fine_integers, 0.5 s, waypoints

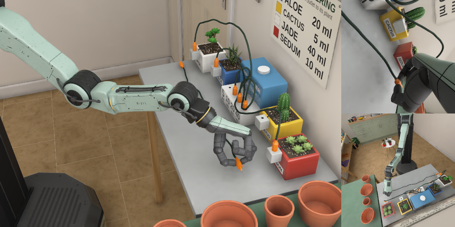R 870 -283 38, 21 -53 -82, 96 29 6, 3, tips 22 40 128, 24 70 131, 8 54 76, -14 51 68. Camera 792 -1160 907, -10 79 -61, 99 9 -5
86983,-28329,3787,15660,20653,-4177,257,2231,4042,12842,2418,7025,13056,842,5393,7572,-1351,5141,6754

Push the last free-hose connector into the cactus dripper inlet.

83184,-27024,10051,20961,18179,499,0,2511,6048,11793,2819,5172,11904,841,5395,7562,-1350,5150,6756
